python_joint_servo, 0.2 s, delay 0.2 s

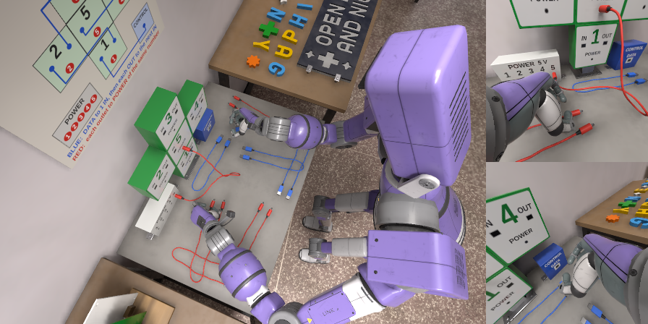R joints 32 13 -15 122 -20 -87 101, 533 -207 149, 64 26 -72, 31 -95 -7, 12, tips 17 28 106, 17 66 108, 7 44 74, -10 40 66. L joints 71 39 -69 84 61 -32 40, 559 68 38, -10 -50 -86, -98 19 0, 11, tips 17 -28 106, 17 -66 108, 6 -43 75, -10 -40 66. Torso joints 441. Base. Camera 391 268 1094, 7 -35 -93, -98 -18 -1
right.servo_j([0.564, 0.224, -0.258, 2.122, -0.353, -1.510, 1.766])
right.gripper.move(0.012)
right.move_thumb(0.017, 0.028, 0.106)
right.move_index(0.017, 0.066, 0.108)
right.move_middle(0.007, 0.044, 0.074)
right.move_ring(-0.010, 0.040, 0.066)
left.servo_j([1.234, 0.679, -1.203, 1.473, 1.061, -0.560, 0.703])
left.gripper.move(0.011)
left.move_thumb(0.017, -0.028, 0.106)
left.move_index(0.017, -0.066, 0.108)
left.move_middle(0.006, -0.043, 0.075)
left.move_ring(-0.010, -0.040, 0.066)
torso.move(0.441)
base.move(0.000, 0.000, 0.000)

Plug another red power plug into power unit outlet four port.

right.move_thumb(0.017, 0.028, 0.107)
right.move_middle(0.007, 0.044, 0.073)
left.servo_j([1.200, 0.595, -1.216, 1.361, 1.033, -0.497, 0.672])
left.move_thumb(0.017, -0.028, 0.107)
